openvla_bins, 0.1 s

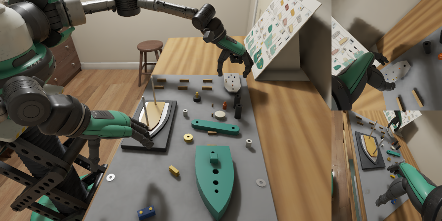R -101 90 475, 9 80 60, 79 -42 44, 96, tips 15 -12 123, 21 106 124, 4 106 125, -13 107 122, -28 104 102. L 240 -134 783, 10 77 63, -98 -4 21, 68, tips 15 -5 124, 24 -88 125, 6 -89 125, -10 -40 66, -21 -39 59. Base. Camera 442, -9 -80 -60

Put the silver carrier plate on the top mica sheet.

128 128 128 128 128 128 255 128 128 128 128 128 128 128 128 128 128 128 128 128 128 128 128 128 128 128 128 128 181 128 128 128 128 128 128 128 128 128 128 128 128 128 128 128 128 128 128
